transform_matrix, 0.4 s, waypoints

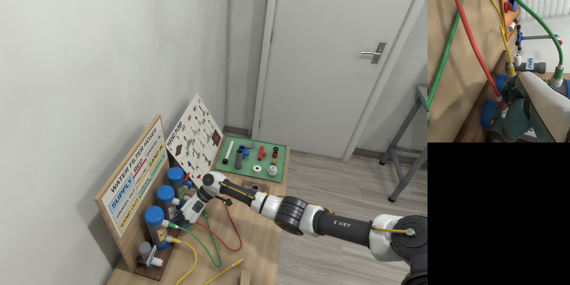R 641 -407 52, 68 -7 -73, 9 100 -1, 5, tips 18 33 106, 18 60 108, 7 45 62, -10 43 56, -23 42 50. Base. Camera 402 152 1001, 13 -73 -67, -98 -17 -1
matrix: -0.725 0.094 0.682 0.641 0.064 0.996 -0.069 -0.407 -0.685 -0.006 -0.728 0.052; gripper: 0.005; thumb: 0.018 0.033 0.106; index: 0.018 0.060 0.108; middle: 0.007 0.045 0.062; ring: -0.010 0.043 0.056; little: -0.023 0.042 0.050
base: 0.000 0.000 0.000

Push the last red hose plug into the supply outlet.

matrix: -0.726 0.094 0.681 0.641 0.064 0.996 -0.069 -0.406 -0.685 -0.006 -0.729 0.052; gripper: 0.015; thumb: 0.017 0.027 0.106; index: 0.017 0.068 0.107; middle: 0.007 0.043 0.071; ring: -0.010 0.041 0.063; little: -0.022 0.040 0.055
base: 0.000 0.000 0.001
